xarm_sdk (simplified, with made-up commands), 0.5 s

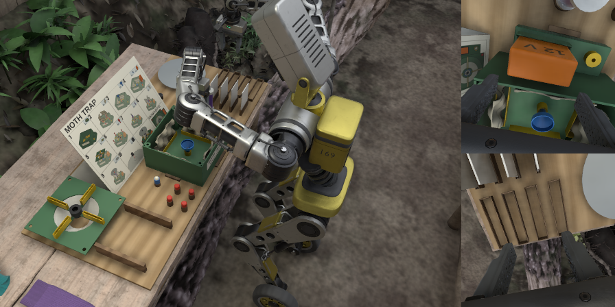R 446 -364 217, 0 0 -100, 100 0 0, 55. L 463 -59 153, 0 9 -100, -100 0 0, 92. Base. Camera -113 1003 1289, 24 -60 -76, -92 -40 3
right.set_servo_cartesian([445.6, -364.2, 216.9, 179.8, -0.1, 90.1])
right.set_gripper_position(428)
left.set_servo_cartesian([462.7, -59.1, 153.2, 179.7, 4.9, -90.3])
left.set_gripper_position(709)
base.move(0.0, 0.0, 0.0)

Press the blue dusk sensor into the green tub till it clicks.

right.set_servo_cartesian([445.8, -363.7, 217.2, 179.8, 0.0, 90.1])
left.set_servo_cartesian([461.6, 56.7, 164.9, 179.6, 3.0, -95.7])
left.set_gripper_position(472)
